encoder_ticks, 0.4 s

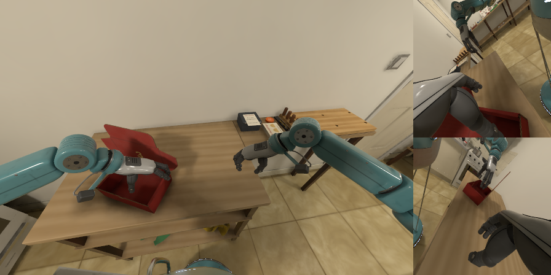R joints 55 44 -54 110 81 -70 -25, 425 -122 149, 0 0 -100, 20 98 0, 44, tips 15 17 125, 21 76 125, 4 77 126. L joints 28 71 -35 134 75 -59 -9, 343 217 146, 0 0 -100, -50 87 0, 96, tips 15 12 123, 22 -106 124, 4 -107 126. Torso joints 382. Base. Camera 126 7 582, 72 6 -69, 8 -100 0
2674,2548,1431,3299,2971,1248,1764,44,15,17,125,21,76,125,4,77,126,2362,2851,1655,3575,2907,1379,1950,96,15,12,123,22,-106,124,4,-107,126,382,0,0,2048

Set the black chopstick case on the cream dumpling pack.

2674,2548,1431,3299,2971,1248,1764,44,15,17,125,21,76,125,4,77,126,2363,2850,1654,3574,2907,1378,1950,96,15,12,123,22,-106,124,5,-107,126,382,34,-126,2098
